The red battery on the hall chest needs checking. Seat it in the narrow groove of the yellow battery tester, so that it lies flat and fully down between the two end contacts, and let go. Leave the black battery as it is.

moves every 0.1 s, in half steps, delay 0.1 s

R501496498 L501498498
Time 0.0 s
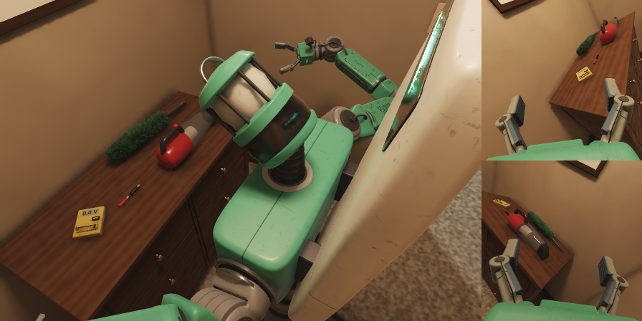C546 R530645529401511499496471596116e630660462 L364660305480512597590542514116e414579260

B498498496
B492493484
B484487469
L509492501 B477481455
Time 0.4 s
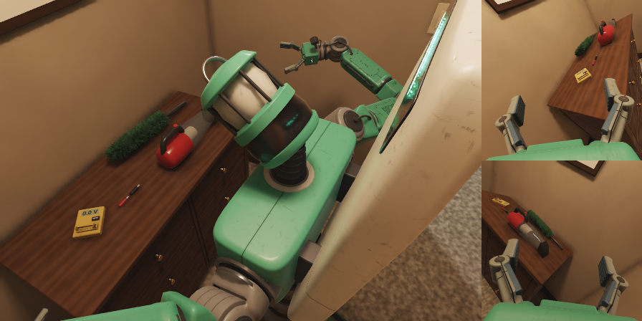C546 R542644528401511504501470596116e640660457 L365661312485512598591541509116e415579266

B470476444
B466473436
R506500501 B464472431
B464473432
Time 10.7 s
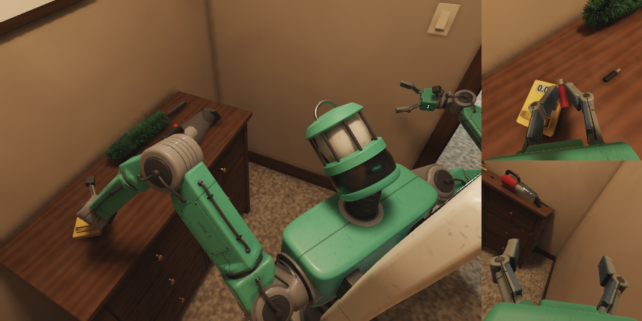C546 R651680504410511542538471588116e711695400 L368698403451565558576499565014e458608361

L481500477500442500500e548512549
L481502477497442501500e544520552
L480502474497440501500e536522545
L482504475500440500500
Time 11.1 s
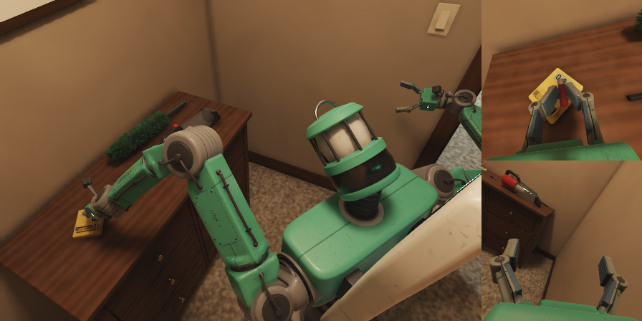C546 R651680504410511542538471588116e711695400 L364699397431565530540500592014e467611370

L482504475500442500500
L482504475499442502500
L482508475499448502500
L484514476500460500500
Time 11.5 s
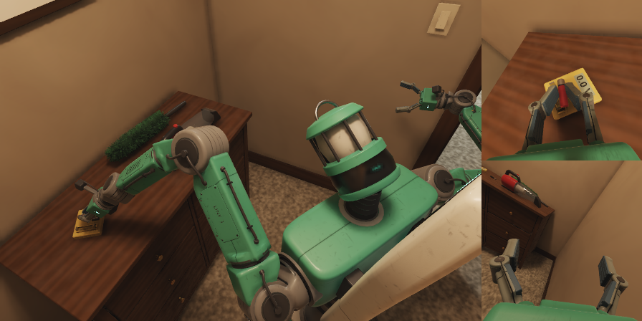C546 R651680504410511542538471588116e711695400 L360700392424565498498500600014e467616375

L484514479500474500500
L489514484500486500500e483512501
L494506490e489504498
Le497502501
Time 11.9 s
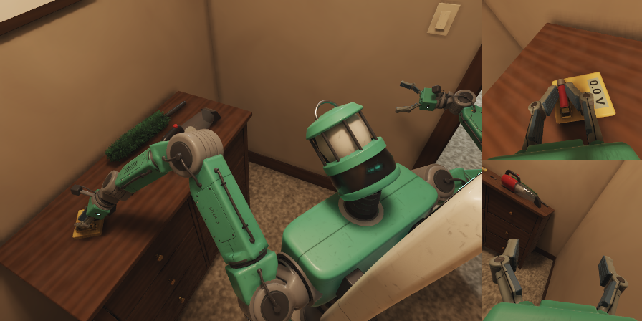C546 R650680504410511542538471588116e711695400 L358703389425565488485500599014e464618376

L499498497
hold
hold
L501502498
L504506498
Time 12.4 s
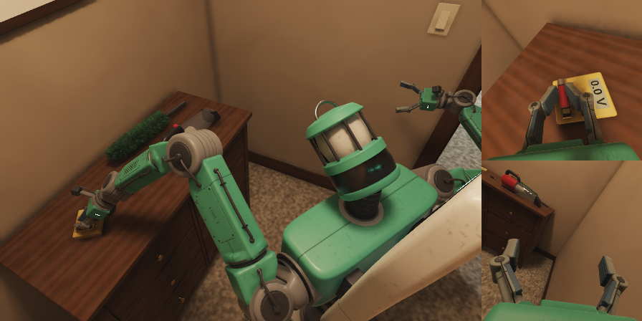C546 R651680504410511542538471588116e711695400 L358704389425565488485500599014e464618376

L504510498
L504510498
L502512497
L500512496
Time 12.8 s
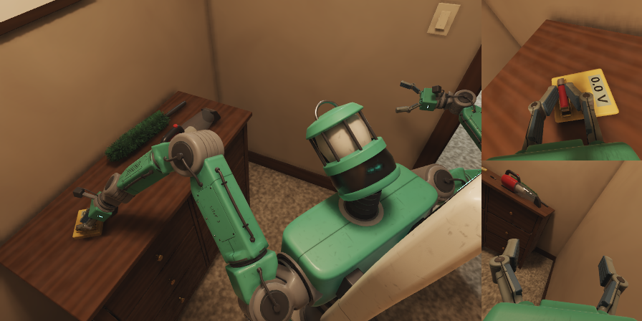C546 R651680504410511542538471588116e711695400 L359706389425565488485500599014e465620378

L499510497
L501508498
hold
hold
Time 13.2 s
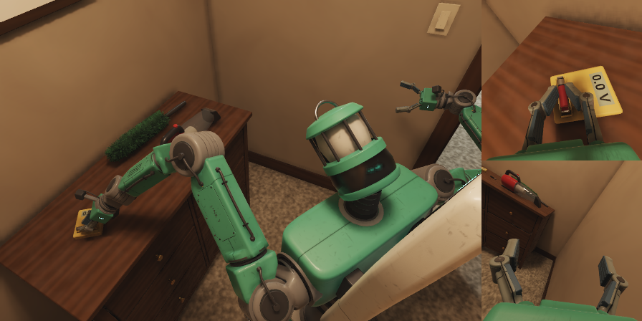C546 R651680504410511542538471588116e711695400 L359708389425565488485500599014e465622379

hold
L499498497502500501510
L499498497502500501507
hold
hold
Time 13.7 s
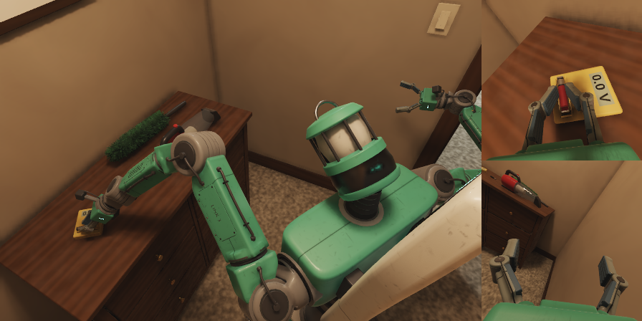C546 R651680504410511542538471588116e711695400 L359708389425565489485500599023e465622379

L497490498
L493476496
L491474495500500500479
hold
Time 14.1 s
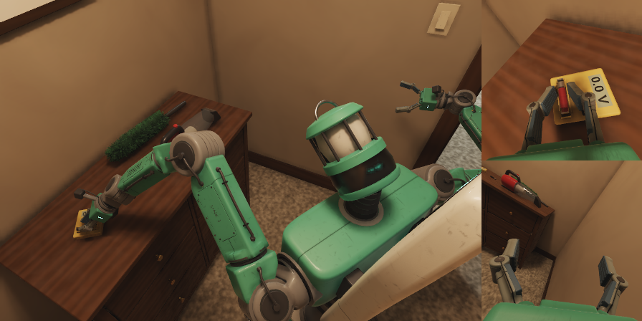C546 R651680504410511542538471588116e711695400 L358705389425565489485500599017e464620377

hold
hold
L499500497
L499506497
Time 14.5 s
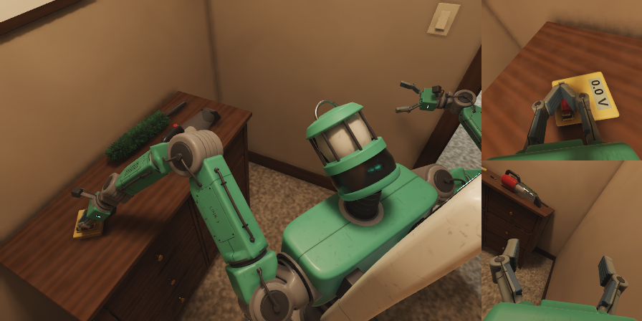C546 R651680504410511542538471588116e711695400 L357705389425565489485500599000e464620377

L501510498
L501512498
L499508497
hold
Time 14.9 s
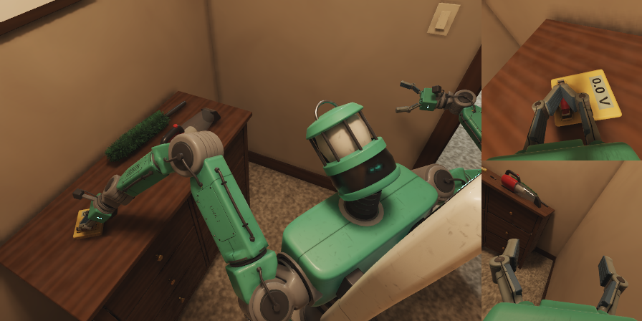C546 R651680504410511542538471588116e711695400 L358707389424565489485500599000e464621378

hold
hold
hold
L501488498501500498510
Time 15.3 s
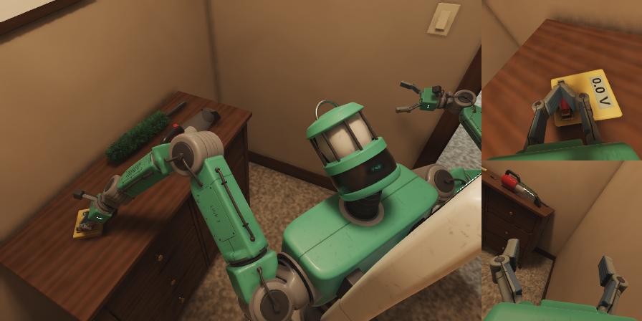C546 R651680504410511542538471588116e711695400 L358707389424565489485500599000e464621378

L503472499501500498528
L510452499
L520438498500500500540
L531430502500500500540
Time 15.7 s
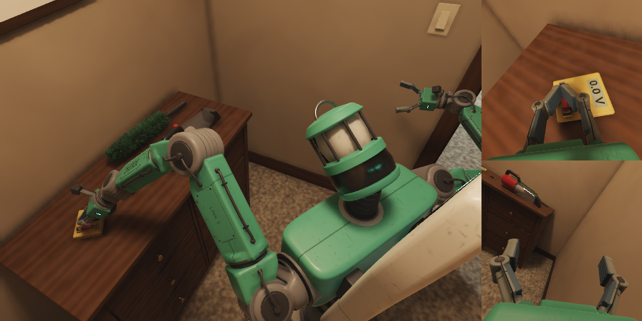C546 R650680504410511542538471588116e711695400 L360698389425565489485500599018e466614373

L537428504500500500540
L542428504500500500540e542454472
L542432504500500500540e542460472
L533444503500500500538e531468474
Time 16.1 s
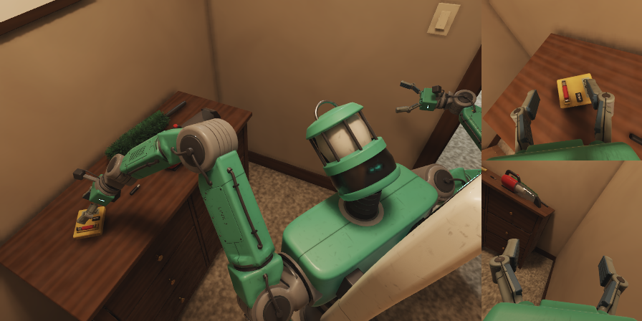C546 R651680504410511542538471588116e711695400 L369683390424565489486500599094e476603366

L522458502e521478480
L510480499e509490489
L502494497e501498498
Le499500502
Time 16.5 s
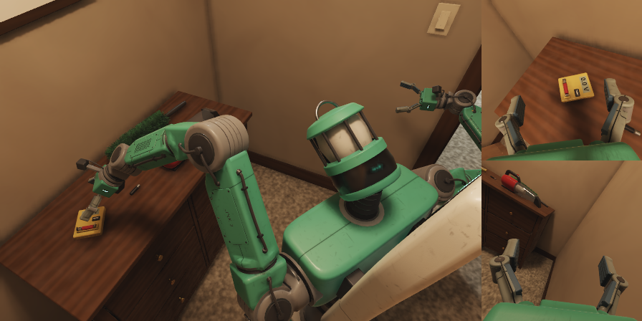C546 R651680504410511542538471588116e711695400 L373677391425565489486500599116e479600363

L499498497
hold
hold
hold
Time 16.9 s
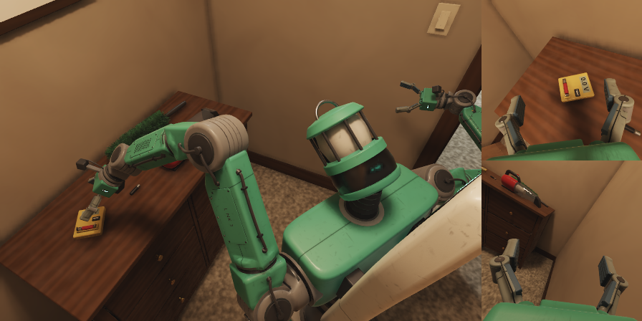C546 R651680504410511542538471588116e711695400 L373677391425565489485500599116e479600363

hold
hold
hold
hold
